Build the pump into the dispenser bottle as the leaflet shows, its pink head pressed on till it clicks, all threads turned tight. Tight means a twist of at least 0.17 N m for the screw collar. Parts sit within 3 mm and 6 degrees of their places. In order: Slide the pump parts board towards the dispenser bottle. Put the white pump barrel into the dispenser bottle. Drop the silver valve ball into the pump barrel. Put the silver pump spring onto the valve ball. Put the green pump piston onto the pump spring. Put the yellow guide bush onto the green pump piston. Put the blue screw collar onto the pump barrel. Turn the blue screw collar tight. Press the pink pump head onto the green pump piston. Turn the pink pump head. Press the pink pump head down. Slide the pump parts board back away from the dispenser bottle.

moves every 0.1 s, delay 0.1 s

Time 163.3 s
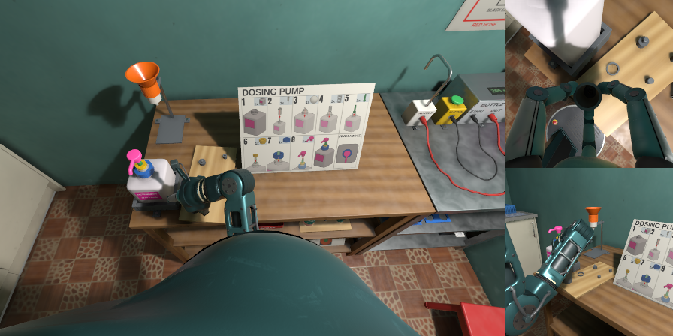C558 R453663328462587531591529530037t500473652i521512652m474515652e499646256 E508558

R504500525501496500500
R503500520
R502499514501498500500
R501499507
hold
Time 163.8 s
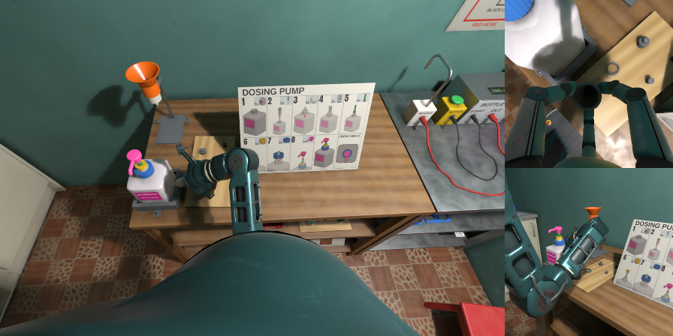C558 R455663339460587528589529535037t500473652i521512652m474515652e499644268 E508558

hold
hold
R501500500 B500500501
R502500499 B501500503
R502500498 B502500506
R502499498 B504500508
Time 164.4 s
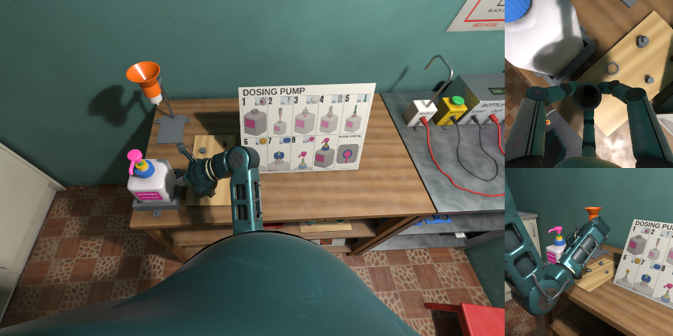C558 R455663340460587528589529535037t500473652i521512652m474515652e499644269 E508558

R503499498501501501500 B505500511
R505500497 B505500513
R506500496500502501500m520487490 B505500515
R507499496500502500500m520487490 B506500516
R509499496501503500500m520487490 B508500518
